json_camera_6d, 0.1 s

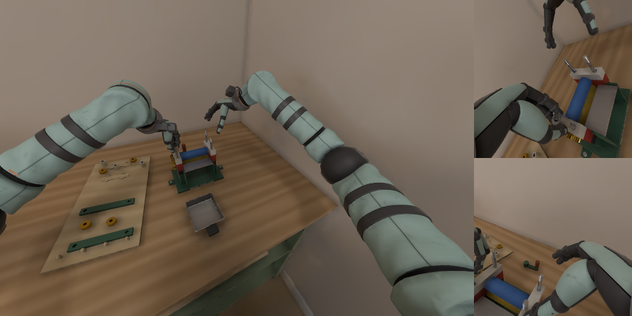R -82 -117 551, -53 78 34, -47 -60 65, 81, tips 13 -11 103, 20 90 104, 6 89 106. L -200 -35 505, 0 76 65, -4 65 -76, 10, tips 13 -27 105, 20 -52 106, 5 -49 104. Base. Camera 476, 4 -77 -63
{"right": {"position": [-0.082, -0.117, 0.551], "rotation": [-0.709, -0.185, -0.681, -0.469, -0.597, 0.651], "gripper": 0.081, "thumb": [0.013, -0.011, 0.103], "index": [0.020, 0.090, 0.104], "middle": [0.006, 0.089, 0.106]}, "left": {"position": [-0.200, -0.035, 0.505], "rotation": [0.999, 0.022, -0.031, -0.038, 0.649, -0.760], "gripper": 0.010, "thumb": [0.013, -0.027, 0.105], "index": [0.020, -0.052, 0.106], "middle": [0.005, -0.049, 0.104]}, "base": [0.000, 0.000, 0.000]}

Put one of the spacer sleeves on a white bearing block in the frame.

{"right": {"position": [-0.082, -0.117, 0.552], "rotation": [-0.709, -0.184, -0.680, -0.470, -0.597, 0.651], "gripper": 0.081, "thumb": [0.013, -0.011, 0.103], "index": [0.020, 0.090, 0.104], "middle": [0.006, 0.089, 0.106]}, "left": {"position": [-0.200, -0.025, 0.513], "rotation": [0.999, 0.029, -0.026, -0.038, 0.648, -0.761], "gripper": 0.000, "thumb": [0.014, -0.034, 0.103], "index": [0.019, -0.045, 0.104], "middle": [0.005, -0.048, 0.104]}, "base": [0.000, 0.000, 0.000]}
